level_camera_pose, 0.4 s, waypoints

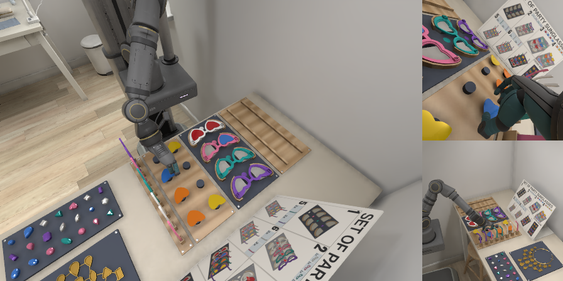R -140 573 295, -1 100 2, 60 2 -80, 27, tips 13 12 91, 13 66 92, 5 37 62. Base. Camera 1434, -1 82 57, 100 2 0
R465643324499600502560502420027t500500500i500500500m500500500 B500500500

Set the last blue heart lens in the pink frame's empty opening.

R461646320500600501560500420027i500499500m500500501
